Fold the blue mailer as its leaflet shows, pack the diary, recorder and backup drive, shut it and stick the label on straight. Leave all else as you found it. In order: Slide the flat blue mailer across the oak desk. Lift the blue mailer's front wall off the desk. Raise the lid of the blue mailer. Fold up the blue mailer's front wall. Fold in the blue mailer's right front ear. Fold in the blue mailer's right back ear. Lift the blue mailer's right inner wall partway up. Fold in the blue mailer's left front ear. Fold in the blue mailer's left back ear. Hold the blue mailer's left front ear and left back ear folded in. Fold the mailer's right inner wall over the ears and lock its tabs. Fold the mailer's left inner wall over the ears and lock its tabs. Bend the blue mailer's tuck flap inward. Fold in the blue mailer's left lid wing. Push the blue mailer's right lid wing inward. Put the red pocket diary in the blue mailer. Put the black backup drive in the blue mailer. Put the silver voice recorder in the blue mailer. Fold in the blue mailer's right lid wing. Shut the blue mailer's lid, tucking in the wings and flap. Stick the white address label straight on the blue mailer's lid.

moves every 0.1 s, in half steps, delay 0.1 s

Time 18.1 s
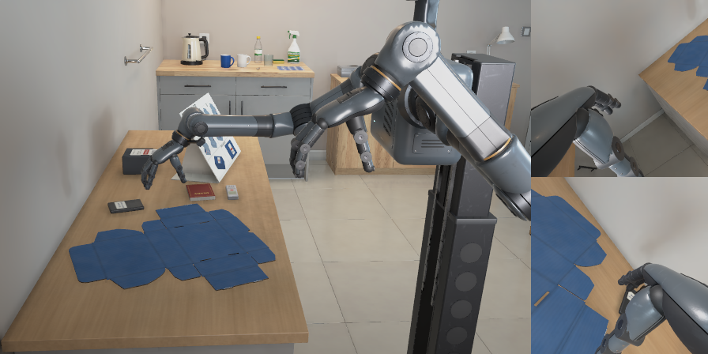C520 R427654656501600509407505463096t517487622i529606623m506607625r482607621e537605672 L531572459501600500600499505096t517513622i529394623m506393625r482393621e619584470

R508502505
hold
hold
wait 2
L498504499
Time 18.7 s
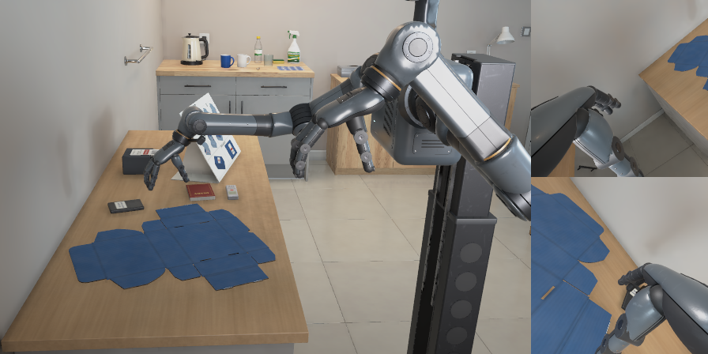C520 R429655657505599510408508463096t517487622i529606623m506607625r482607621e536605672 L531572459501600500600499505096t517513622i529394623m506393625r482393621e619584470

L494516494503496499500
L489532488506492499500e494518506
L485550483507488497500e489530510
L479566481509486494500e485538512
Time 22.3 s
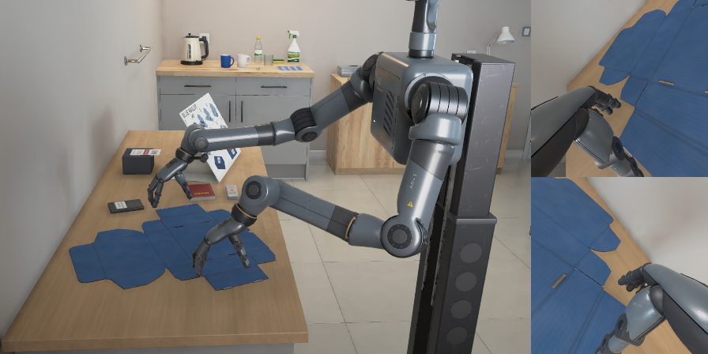C520 R432671657506599510408509463096t517487622i529606623m506607625r482607621e538608669 L480671551508599493600492502096t517513622i529394623m506393625r482393621e581631517

R503534499 L501532503
R501522498 L502522501
R501512498 L503514499
hold
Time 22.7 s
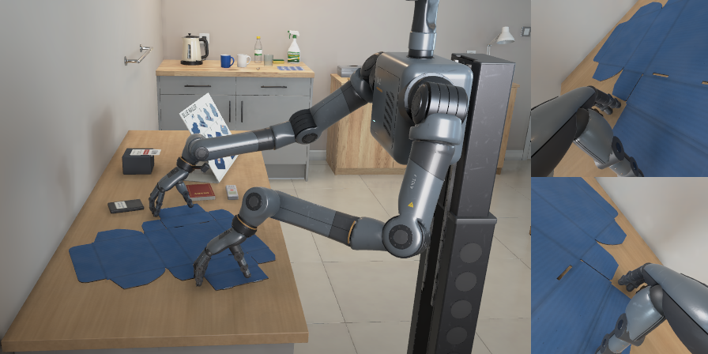C520 R432677657506599510408509463096t517487622i529606623m506607625r482607621e537608667 L480677551508599493600492502096t517513622i529394623m506393625r482393621e583631518

R502502501 L500502500
hold
hold
L500500500
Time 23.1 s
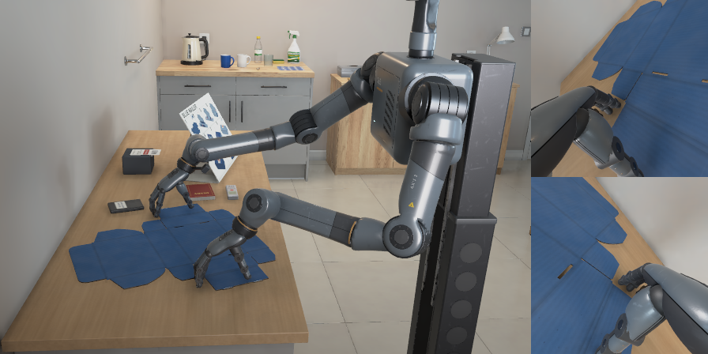C520 R432678657506599510408509463096t517487622i529606623m506607625r482607621e537608667 L480678551508599493600492502096t517513622i529394623m506393625r482393621e583631518

R500502500 L500502500
R500504500 L500504500
R500504500 L500506500
R500504500
hold
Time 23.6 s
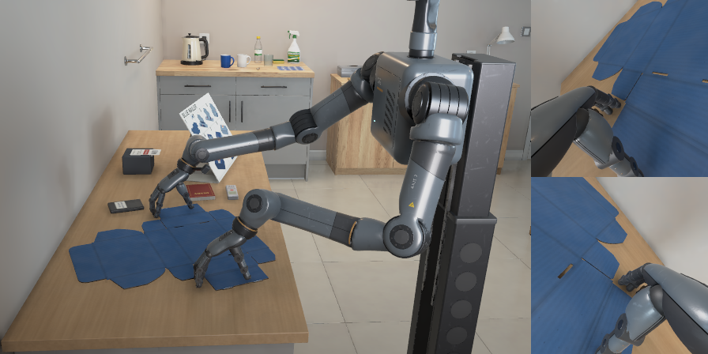C520 R432678657506599509408509463096t517487622i529606623m506607625r482607621e537608666 L480678551507600493600493502096t517513622i529394623m506393624r482393621e583631518

hold
R501504498 L502504501
R504504498 L502504504m500499500
R512504496 L505504508
R520504494501502498500 L509502508
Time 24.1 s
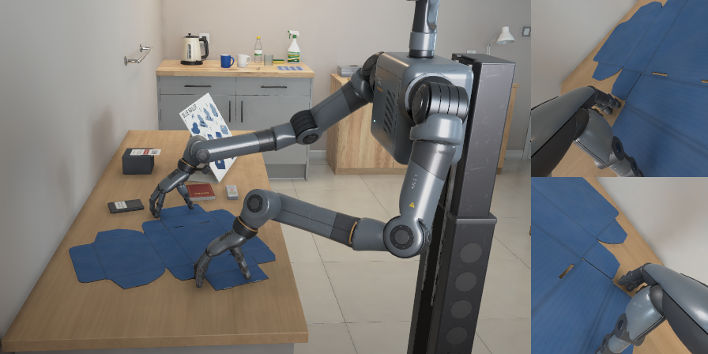C520 R433678657505599510408509463096t517487622i529606623m506608624r482607621e538609667 L480678552507600493600493502096t517513622i529394623m506392624r482393621e583631518

R539502492501506498500 L516502498499504497500
R555502488499508497500m500498501 L524502485499508497500m500502501
R572504485499510497500m500498501 L532502473501508498500
R581502482501510498500m500497501 L536502466501508498500m500503501
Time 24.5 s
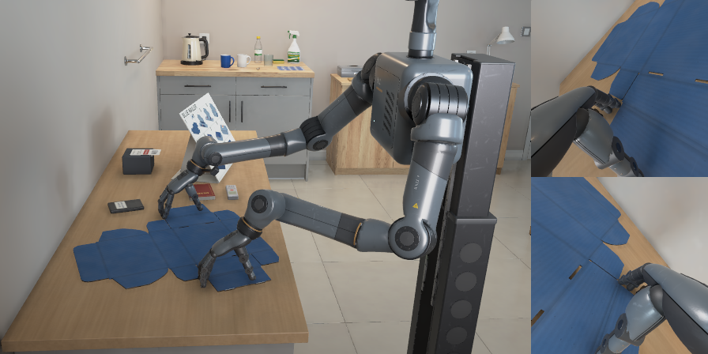C520 R442678654506599509406508467096t517487622i529607623m506609624r482607621e546615671 L484678551507599493600492498096t517513622i529394623m506391624r482393621e586632517

R586502482501512498500 L539502463499506497500m500503501
R584502481499512497500 L537502465499504497500m500503501
R584502481499510497500i500499500m500498500 L535504468m500503501
R585502479499508497500 L537504469
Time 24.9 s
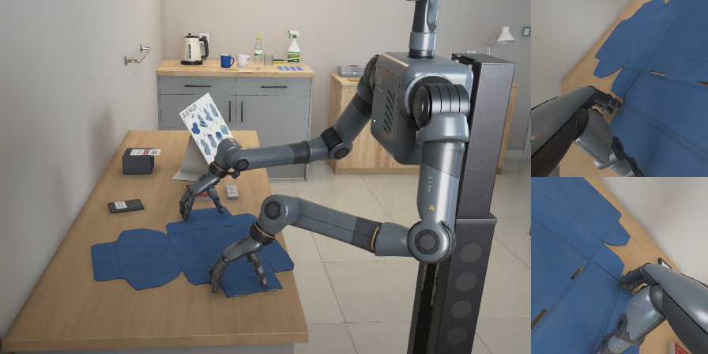C520 R457678651506599509404508474096t517487622i529607623m506607625r482607621e564624676 L491678544507599493600492494096t517513622i529394623m506392625r482393621e594631511

R584504481 L540504469m500503500
R584504481501502496500 L540504469
R584504481 L539504470e538486475
R584504481m500497501 L537504472
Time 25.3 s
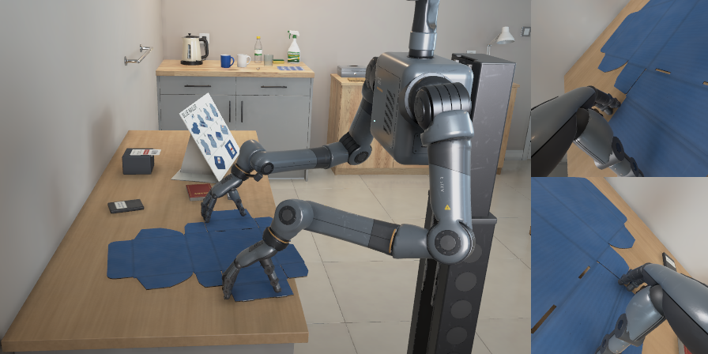C520 R477678646506599508403508478096t517487622i529606623m506608624r482607621e580628677 L500678537507600493600492494096t517513622i529393623m506394625r482393621e603629507

R584504481 L537504472498500499500i500502501
R584504481 L537504472
R579504482 L535504475
R566504486e553492506 L532502480m500501501
